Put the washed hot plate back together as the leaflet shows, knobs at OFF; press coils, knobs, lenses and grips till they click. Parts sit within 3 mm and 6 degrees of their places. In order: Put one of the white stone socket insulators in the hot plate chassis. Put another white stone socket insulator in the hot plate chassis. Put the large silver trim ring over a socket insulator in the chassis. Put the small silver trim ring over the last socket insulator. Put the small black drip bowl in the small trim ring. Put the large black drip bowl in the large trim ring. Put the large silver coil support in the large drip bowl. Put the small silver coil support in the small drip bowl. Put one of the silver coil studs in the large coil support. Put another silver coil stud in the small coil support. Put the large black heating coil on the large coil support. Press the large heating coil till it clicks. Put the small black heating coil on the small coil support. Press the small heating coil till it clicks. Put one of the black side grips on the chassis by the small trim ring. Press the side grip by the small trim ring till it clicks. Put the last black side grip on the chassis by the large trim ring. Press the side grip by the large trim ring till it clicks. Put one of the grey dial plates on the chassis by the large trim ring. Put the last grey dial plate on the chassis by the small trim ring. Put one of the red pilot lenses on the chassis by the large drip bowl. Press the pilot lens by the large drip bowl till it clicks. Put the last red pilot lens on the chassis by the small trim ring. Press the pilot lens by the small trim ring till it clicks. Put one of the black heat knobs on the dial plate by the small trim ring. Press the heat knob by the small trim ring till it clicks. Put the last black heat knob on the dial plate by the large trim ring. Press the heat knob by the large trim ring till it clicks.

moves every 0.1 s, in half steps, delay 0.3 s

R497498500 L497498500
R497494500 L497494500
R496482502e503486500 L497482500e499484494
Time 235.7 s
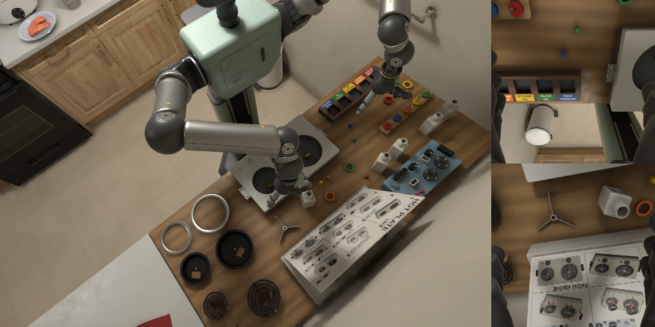C565 R502732322500600500584500555126t500425645i523574647m500574647r477574647e430638332 L583726401499600500416499445126t500576645i523426647m500426647r477426647e582629473

R496466502e503470500 L498464503e501468496
R496452502e504458501 L498452503e499456494
R498448503e504456501 L496448502e497454495
R499450502e504456501 L497448500e498454493
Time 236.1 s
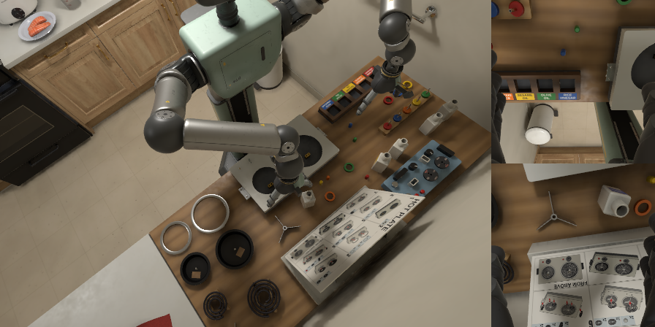C565 R502730321500600500584500555126t500425645i523574647m500574647r477574647e429637332 L583723401499600500416499445126t500576645i523426647m500426647r477426647e582628473

R497456500e506460499 L497454500e499456494
R497458500e506460499 L497458500e501458493
R497458500e503460500 L496458502e501458493
R499458502e504460498 L496458502e501458493
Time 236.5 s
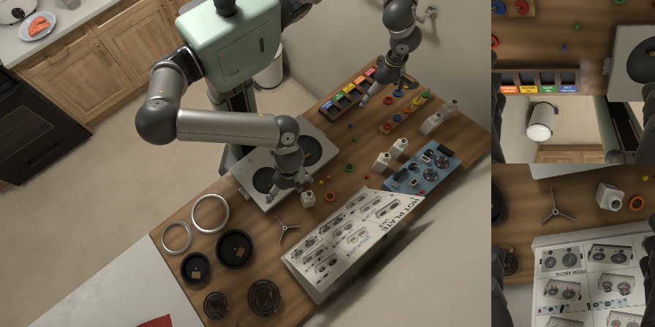C565 R501719322500600500584500555126t500425645i523574647m500574647r477574647e429627332 L583713401499600500416499445126t500576645i523426647m500426647r477426647e582619473

R498464503e505462497 L498462503e503460492
R496480502e505474497 L498478503e505472491
hold
R497498500
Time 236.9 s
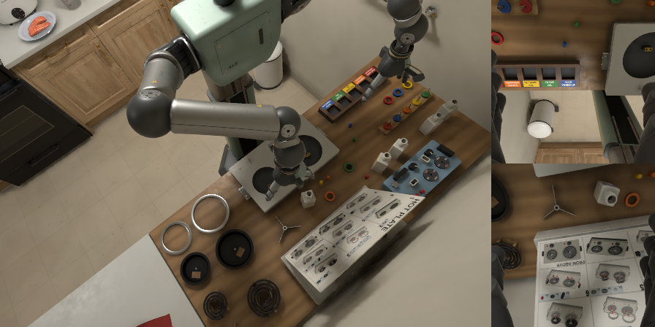C565 R502709322500600500584500555126t500425645i523574647m500574647r477574647e430616332 L583703401499600500416499445126t500576645i523426647m500426647r477426647e582607473

hold
hold
hold
hold
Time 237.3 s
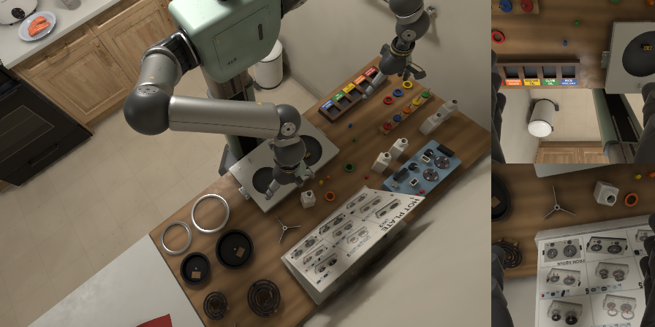C565 R502709321500600500584500555126t500425645i523574647m500574647r477574647e430615332 L583703401499600500416499445126t500576645i523426647m500426647r477426647e582606473

L499496502498498499500
L503496505498496499500
L510496510498494499500
L516494512498490499500
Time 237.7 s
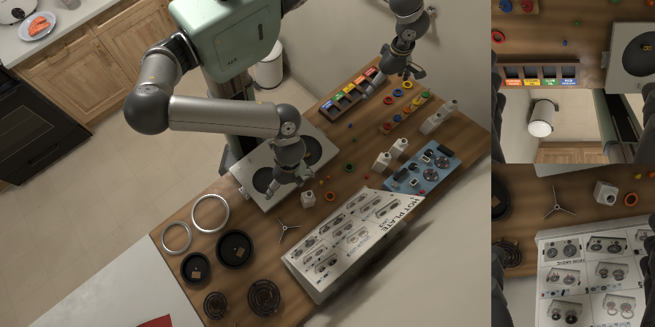C565 R502709322500600500584500555126t500425645i523574647m500574647r477574647e430615332 L583702401499600500417499445126t500576645i523426647m500426647r477426647e582606473

L520492516496488499500e498498516
L522492520496484499500e495498522
L526490525496482499500e496502528
L529492528496480499500e498504532
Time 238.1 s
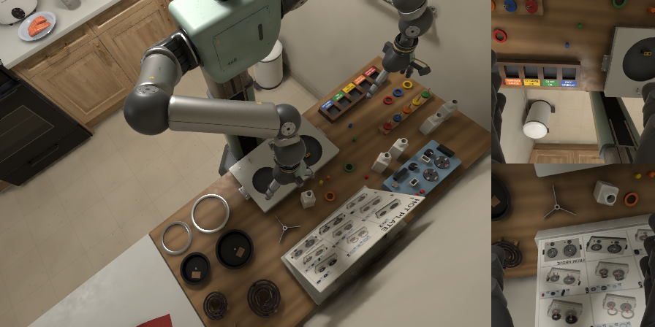C565 R502709322500600500584500555126t500425645i523574647m500574647r477574647e430615332 L587702403500600498420499439126t500576645i523426647m500426647r477426647e582606477

L531492529493478499500e498504534
L534494532493476499500e499508540
L534496534492474501500e499512543
L533500539490472503500e497516546
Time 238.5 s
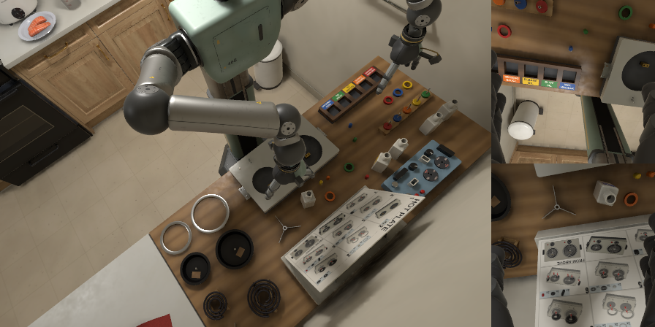C565 R502709322500600500584500555126t500425645i523574647m500574647r477574647e430615332 L593700409500600494430496428126t500576645i523426647m500426647r477426647e582607485

L530502539490470503500e499520547
L527506539491468505500e499526547
L524510537489468507500e500530546
L520516536489470507500e500534546
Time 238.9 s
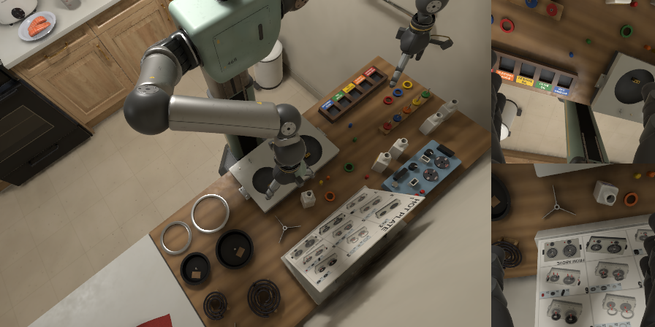C565 R502709322500600500584500555126t500425645i523574647m500574647r477574647e430615332 L600700415500599488444490417126t500576645i523426647m500426647r477426647e581610494

L515522532490470510500e501538544
L511528529489470511500e502544540
L505532522489470514500
L498536516489472514500
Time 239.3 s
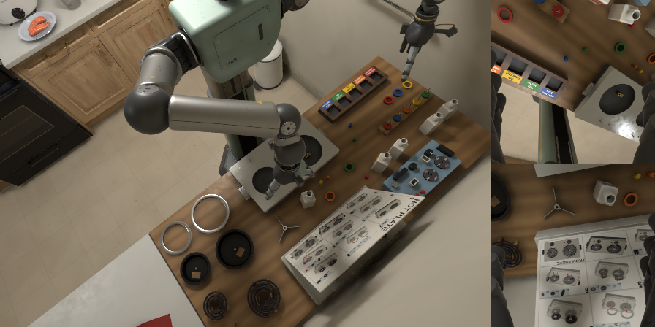C565 R502709322500600500584500555126t500425645i523574647m500574647r477574647e430615332 L606704423498598479469479407126t500576645i523426647m500426647r477426647e581619508

L491540508489474517500
L484542500491476518500e511562519
L478544493492480519500e514568511
L471548485491484521500e515572504
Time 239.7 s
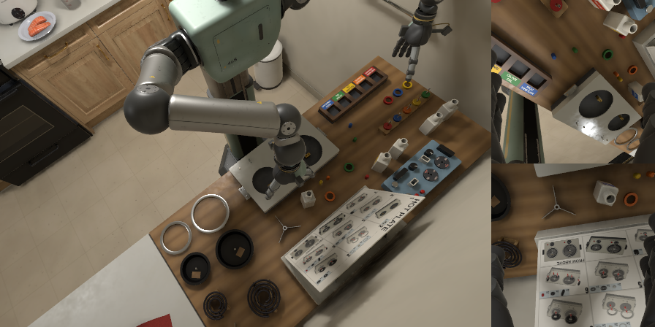C565 R502709322500600500584500555126t500425645i523574647m500574647r477574647e430615332 L607713426492595469492469405126t500576645i523426647m500426647r477426647e582631516

L465546477493486522500e517570495
L456544468495490522500e521570486
L453540460497492520500e523566477
L450538453497494520500e523562467
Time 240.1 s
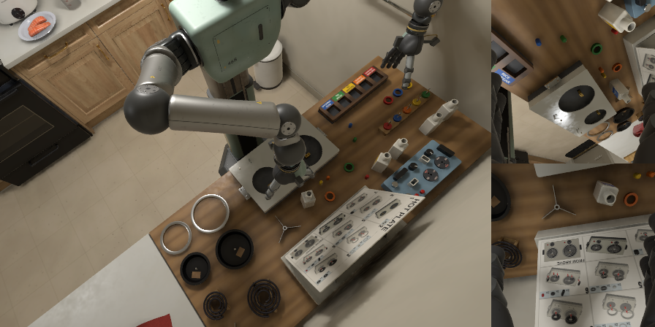C565 R502709322500600500584500555126t500425645i523574647m500574647r477574647e430615332 L601723422481591462510463408126t500576645i523426647m500426647r477426647e584645518

L446534450498498519500e522558462
Re504500501 L442530447500500516500e523550455
L442524447502502514500e524540450
L441518443503504512500e527532440
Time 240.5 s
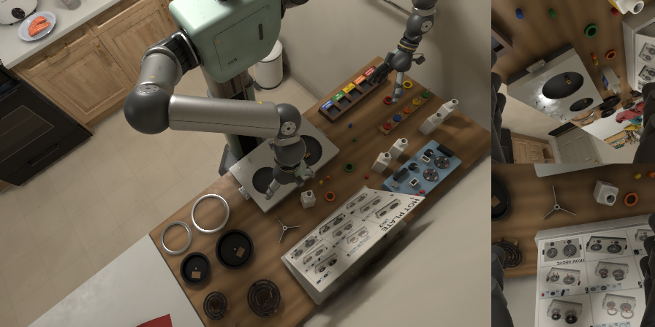C565 R502709322500600500584500555126t500425645i523574647m500574647r477574647e430615332 L590731412469586459520464409126t500576645i523426647m500426647r477426647e589657512

L442518447505506509500e525524436
L446514452508506506500e523518432
L451510456509506505500e522508430
L454508461509508502500e520498429
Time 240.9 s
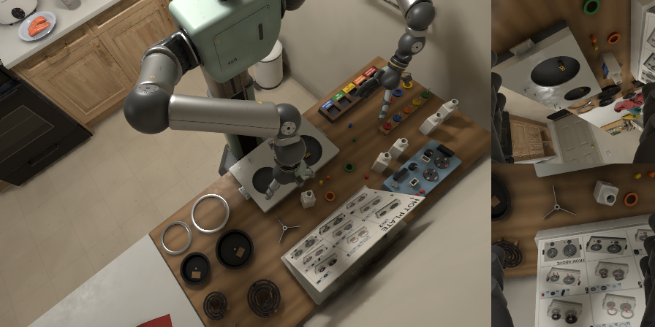C565 R502709322500600500584500555126t500425645i523574647m500574647r477574647e430615332 L579736401460584463520468407126t500576645i523426647m500426647r477426647e594664501

L462504468510508497500e516486434
L467504474512506494500e515480433
L475502477512504491500e510472439
L482500481512504491500e506468441
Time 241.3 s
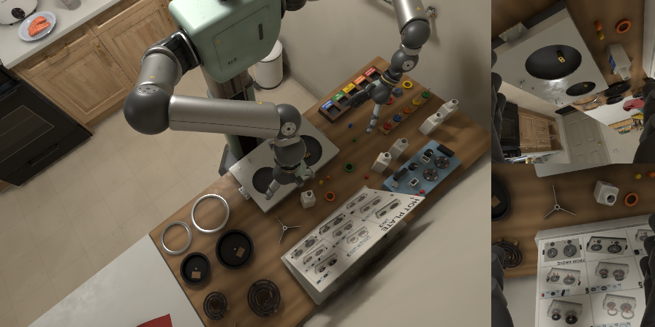C565 R502709322500600500584500555126t500425645i523574647m500574647r477574647e430614332 L569738392457586471515476404126t500576645i523426647m500426647r477426647e597664487

L491498485511504489500e506464444
L497498490511504486500e502460448
L503496492512504484500e499458446
L510494497512502484500e497456452
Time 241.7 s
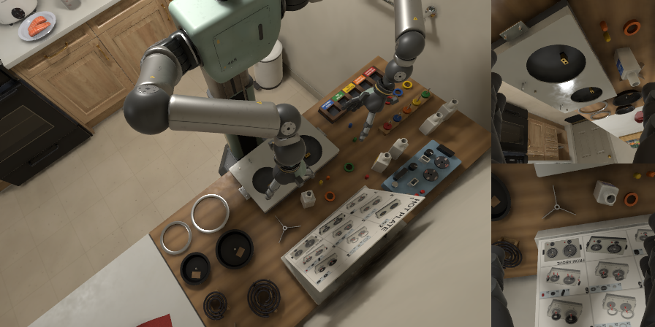C565 R502709322500600500584500555126t500425645i523574647m500574647r477574647e430614332 L566739389461590480511483402126t500576645i523426647m500426647r477426647e599659478

L516490500511500483500e493452457
L520490500509498482500e491454460
L524488501509496482500e490456464
L528486504508496483500e489456471
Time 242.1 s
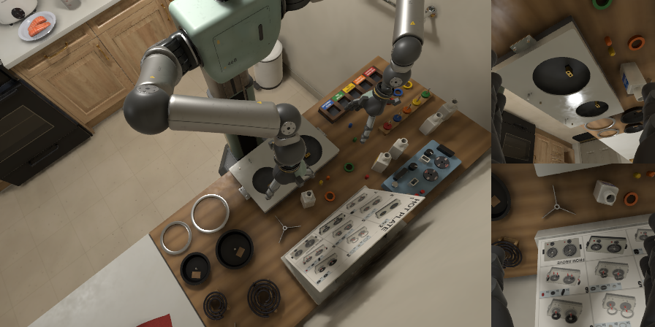C565 R502709322500600500584500555126t500425645i523574647m500574647r477574647e430614332 L569739387473596489508491401126t500576645i523426647m500426647r477426647e598647466

L526486505507498485500e488460473
L525486507507498485500e489464476
L525484507507496485500e489466479
L523484506506496487500e489470481
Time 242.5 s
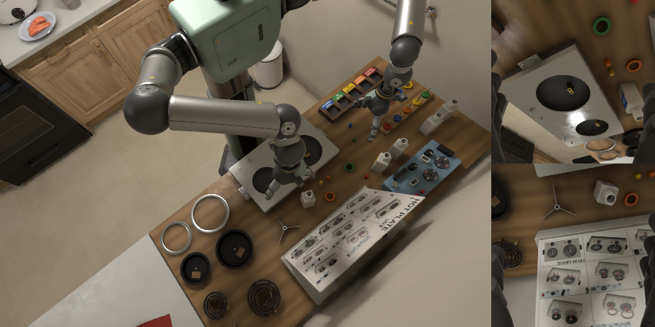C565 R502709322500600500584500555126t500425645i523574647m500574647r477574647e430614332 L575736388485599495509496401126t500576645i523426647m500426647r477426647e596638461

L522486505504496488500e490474484
L519486505503496490500e490476487
L515488507503498492500e491482488
L509492505502498494500e494488488
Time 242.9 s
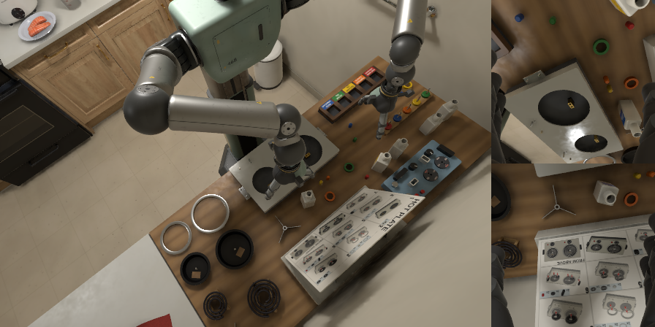C565 R502709322500600500584500555126t500425645i523574647m500574647r477574647e430614332 L581734389494600498511499401126t500576645i523426647m500426647r477426647e595633459

L506494502e496492492
L502494501
L498498503501500498500
L498498503
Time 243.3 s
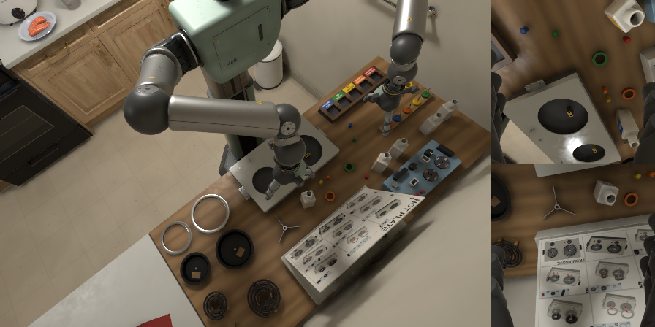C565 R502708322500600500584500555126t500425645i523574647m500574647r477574647e430615332 L585732390499600500514500401126t500576645i523426647m500426647r477426647e593628458

hold
L497498500
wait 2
L494496501
L493496502
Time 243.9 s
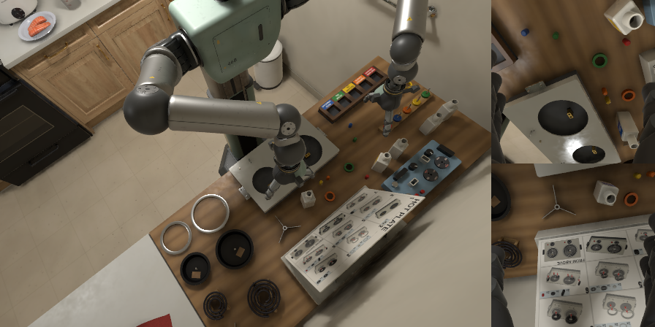C565 R502709322500600500584500555126t500425645i523574647m500574647r477574647e430615332 L585732390500600500514500401126t500576645i523426647m500426647r477426647e593628457

hold
hold
hold
R456524504500506500500 L510508497497470500500t500497500i500503500m500503500r500503500e510528500
R415550507500510500500 L521516493496438499500t500494500i500506500m500506500r500506500e515540504
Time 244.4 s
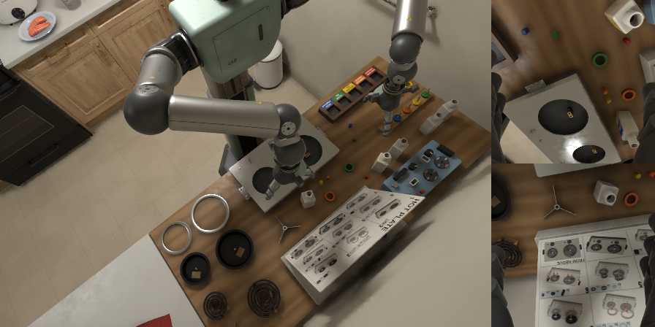C565 R502709322500600500584500555126t500425645i523574647m500574647r477574647e430615332 L584732390500600500514500401126t500576645i523426647m500426647r477426647e593628457

R395562507501512498500 L525520494496426499500t500491500i500509500m500509500r500509500
R398560506500512497500 L523516490496426499500t500490500i500510500m500510500r500510500
R397560508500512500500 L523518490494426501500t500490500i500510500m500510500r500510500
R400558508500512500500 L525518494493426499500t500492500i500510500m500510500r500510500
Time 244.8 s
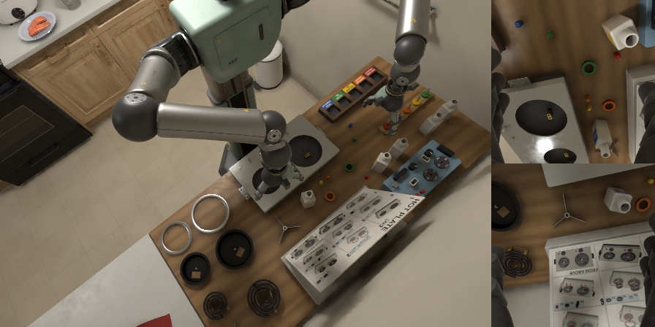C565 R488717322500600500587500550126t500425645i523574647m500574647r477574647e417619328 L589735389500600498548498412119t500570645i523433647m500433647r477433647e595633459

R404558509500512500500 L527518495494426501500t500494500i500511500m500511500r500511500
R406558510500512500500 L528520494493428502500t500494500i500511500m500511500r500511500e502516494
R401560509500514500500e415558504 L527520491493426502500t500493500i500511500m500511500r500511500
R400558508500514500500e415558512 L526518493493424502500t500492499i500511500m500511500r500511500
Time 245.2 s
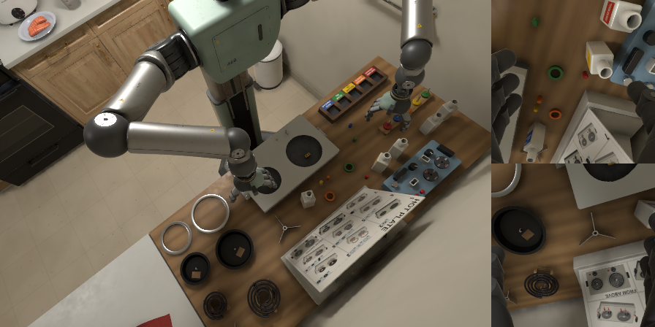C565 R467730323501600500591499542126t500425645i523574647m500574647r477574647e398628325 L594739387502600495587496450096t500560646i523445647m500445647r477445647e596639459

R401558506500512500500e414564519 L523518493492426504500t500492499i500511500m500511500r500511500
R408558507499510502500e419568523 L525518494493428505500t500491500i500512500m500512500r500512500
R434556506499508502500e445556518 L525518494493428505500t500490500i500512500m500512500r500512500
R463554504500506500500e475544509 L526520493493428505500t500490500i500505500m500505500r500505500
